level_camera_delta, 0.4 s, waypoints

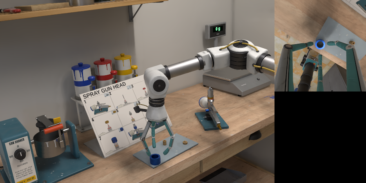R 24 623 1051, -7 100 3, 78 4 62, 59, tips 0 -36 199, 31 18 200, -31 18 200. Base. Camera 1569, -3 33 94, 100 8 0

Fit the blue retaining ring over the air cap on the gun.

R494535503497500492501t500500500i500500500m500500500 B500500500
